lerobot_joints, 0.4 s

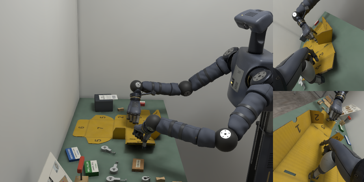R joints 46 11 -25 58 61 -85 -72, 611 -105 862, 3 1 -100, 5 100 1, 75, tips 15 -15 121, 15 106 123, 6 44 74, -10 40 66, -21 39 60. L joints 48 38 -53 79 91 -57 -64, 590 147 887, 20 -12 -97, -14 98 -15, 21, tips 16 -17 107, 18 -63 108, 6 -44 75, -10 -40 66, -21 -39 60. Torso joints 738. Base. Camera 678 1526 1678, -3 -94 -35, -100 2 4
{"right_j1.pos": 46.2, "right_j2.pos": 11.3, "right_j3.pos": -25.1, "right_j4.pos": 58.0, "right_j5.pos": 61.0, "right_j6.pos": -85.3, "right_j7.pos": -71.7, "right_grip.pos": 78, "right_thumb_x.pos": 14.6, "right_thumb_y.pos": -15.2, "right_thumb_z.pos": 121.1, "right_index_x.pos": 15.3, "right_index_y.pos": 105.7, "right_index_z.pos": 123.4, "right_middle_x.pos": 6.0, "right_middle_y.pos": 43.5, "right_middle_z.pos": 74.3, "right_ring_x.pos": -10.1, "right_ring_y.pos": 40.1, "right_ring_z.pos": 66.5, "right_little_x.pos": -21.0, "right_little_y.pos": 38.6, "right_little_z.pos": 59.9, "left_j1.pos": 48.0, "left_j2.pos": 38.0, "left_j3.pos": -52.9, "left_j4.pos": 79.5, "left_j5.pos": 90.9, "left_j6.pos": -57.5, "left_j7.pos": -63.7, "left_grip.pos": 22, "left_thumb_x.pos": 16.2, "left_thumb_y.pos": -17.1, "left_thumb_z.pos": 106.7, "left_index_x.pos": 18.2, "left_index_y.pos": -62.8, "left_index_z.pos": 107.6, "left_middle_x.pos": 6.1, "left_middle_y.pos": -43.9, "left_middle_z.pos": 74.6, "left_ring_x.pos": -9.8, "left_ring_y.pos": -40.3, "left_ring_z.pos": 66.4, "left_little_x.pos": -21.3, "left_little_y.pos": -39.2, "left_little_z.pos": 59.8, "t1.pos": 738.2, "forward.pos": 0.0, "left.pos": 0.0, "turn_left.pos": 0.0}

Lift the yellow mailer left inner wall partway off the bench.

{"right_j1.pos": 45.5, "right_j2.pos": 10.9, "right_j3.pos": -25.4, "right_j4.pos": 54.5, "right_j5.pos": 61.0, "right_j6.pos": -84.3, "right_j7.pos": -74.3, "right_grip.pos": 62, "right_thumb_x.pos": 18.6, "right_thumb_y.pos": -6.2, "right_thumb_z.pos": 124.0, "right_index_x.pos": 19.6, "right_index_y.pos": 91.1, "right_index_z.pos": 126.9, "right_middle_x.pos": 6.0, "right_middle_y.pos": 43.5, "right_middle_z.pos": 74.2, "right_ring_x.pos": -10.2, "right_ring_y.pos": 40.3, "right_ring_z.pos": 66.5, "right_little_x.pos": -20.5, "right_little_y.pos": 38.4, "right_little_z.pos": 59.9, "left_j1.pos": 50.3, "left_j2.pos": 36.8, "left_j3.pos": -54.7, "left_j4.pos": 79.7, "left_j5.pos": 87.9, "left_j6.pos": -59.0, "left_j7.pos": -59.8, "left_grip.pos": 18, "left_thumb_x.pos": 16.3, "left_thumb_y.pos": -17.3, "left_thumb_z.pos": 106.6, "left_index_x.pos": 19.1, "left_index_y.pos": -54.9, "left_index_z.pos": 107.7, "left_middle_x.pos": 6.1, "left_middle_y.pos": -43.9, "left_middle_z.pos": 74.7, "left_ring_x.pos": -9.9, "left_ring_y.pos": -40.3, "left_ring_z.pos": 66.5, "left_little_x.pos": -21.0, "left_little_y.pos": -39.2, "left_little_z.pos": 60.3, "t1.pos": 736.9, "forward.pos": 0.0, "left.pos": 0.0, "turn_left.pos": 0.0}
